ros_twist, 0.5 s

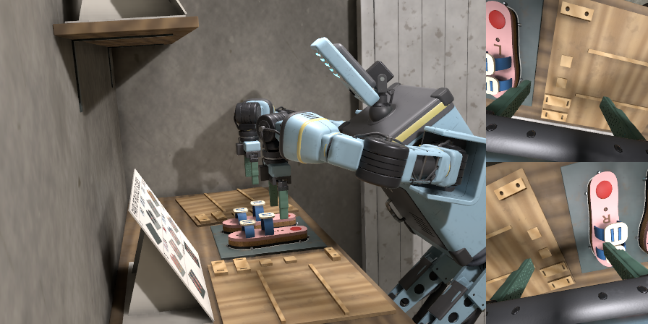R 510 -194 155, 1 0 -100, -1 100 0, 110. L 510 212 160, 0 0 -100, 1 100 0, 110. Base. Camera 793 1574 559, -14 -97 -19, -99 16 -6

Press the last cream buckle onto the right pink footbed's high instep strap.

right_twist: {linear: {x: -0.001, y: -0.130, z: 0.013}, angular: {x: 0.00, y: 0.01, z: -0.02}}
right_gripper: {position: 0.110}
left_twist: {linear: {x: 0.000, y: 0.000, z: 0.000}, angular: {x: 0.00, y: 0.00, z: 0.00}}
left_gripper: {position: 0.110}
cmd_vel: {linear: {x: 0.000, y: 0.000}, angular: {z: 0.000}}
